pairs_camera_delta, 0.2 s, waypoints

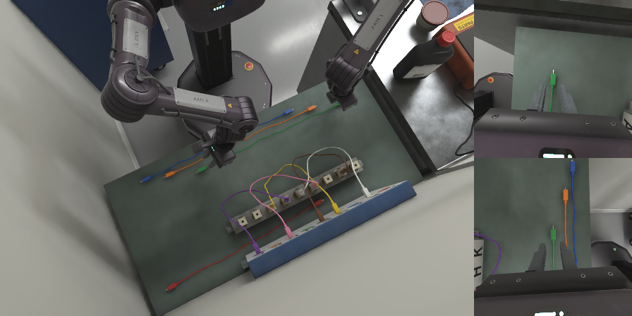R -89 7 1088, -36 41 84, -51 -84 19, 26. L 352 -200 1146, 28 8 96, 44 88 -20, 26. Base. Camera 1143, 0 -22 -98

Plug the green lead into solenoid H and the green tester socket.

R: position x=-6 y=+6 z=+14 rotation rx=+0.1 ry=+0.8 rz=+3.9 | L: position x=+0 y=+0 z=+0 | base forward=+0 left=+0 turn_left=+0.0
